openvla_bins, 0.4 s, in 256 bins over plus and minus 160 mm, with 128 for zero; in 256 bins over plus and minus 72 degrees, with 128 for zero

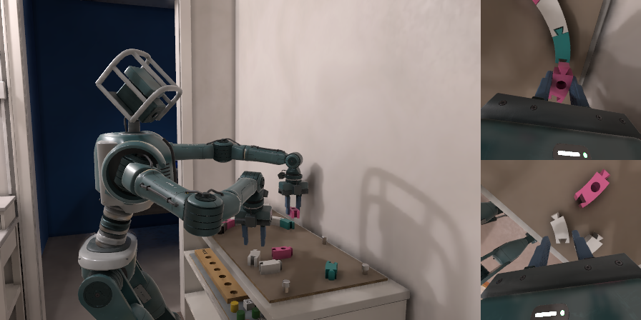R 45 259 1210, 5 93 36, 97 3 -23, 44. L 212 207 1536, 0 99 14, 97 -3 26, 32. Base. Camera 512, 0 -99 -14

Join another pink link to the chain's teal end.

128 128 128 128 128 128 101 128 134 129 128 128 128 51 128 128 127
